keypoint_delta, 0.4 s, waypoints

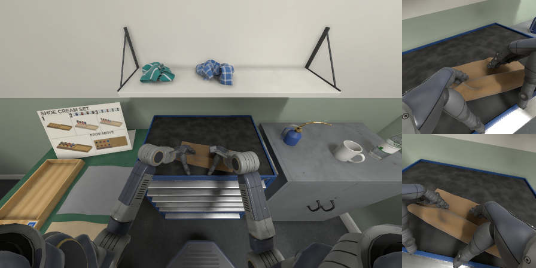R 48 557 356, -47 88 2, 15 5 99, 96, tips 14 -19 121, 21 104 125, 4 106 125, -13 106 122, -28 103 103. L -47 563 361, 46 88 -11, -14 -5 -99, 96, tips 14 19 120, 21 -106 124, 4 -107 125, -12 -105 121, -28 -103 103. Base. Head 0 46. Camera 1549, 0 72 70, 100 0 0

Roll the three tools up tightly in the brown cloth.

R495502482496500514508500502t500500500i501501500m500500500r499500499l500501499 L497502502491499493505501491t500500500i500500500m500500500r499500500l500499499 B500500500 E504497
